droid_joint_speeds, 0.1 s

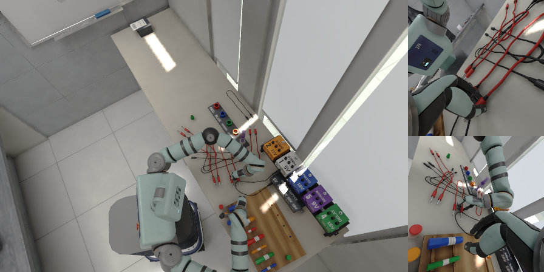R joints 98 62 -52 117 113 -82 44, 499 -51 141, 0 0 -100, 50 86 0, 17, tips 13 24 104, 18 54 105, 3 54 105. L joints 120 42 -112 72 -74 114 4, 533 130 12, 0 -1 -100, 100 3 0, 9, tips 13 -28 104, 18 -49 105, 4 -49 105. Torso joints 110. Base. Camera 384 -283 1509, 0 43 -90, 98 -18 -8

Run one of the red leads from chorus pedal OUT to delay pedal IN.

[0.00, 0.00, 0.00, 0.00, 0.00, 0.00, 0.00, 0.78, 0.000, 0.000, 0.000, 0.000, 0.000, 0.000, 0.000, 0.000, 0.000, 0.00, 0.00, 0.00, 0.00, 0.00, 0.00, 0.00, 1.00, 0.000, 0.000, 0.000, 0.000, 0.000, 0.000, 0.000, 0.000, 0.000, 0.000, 0.000, 0.000, 0.00]
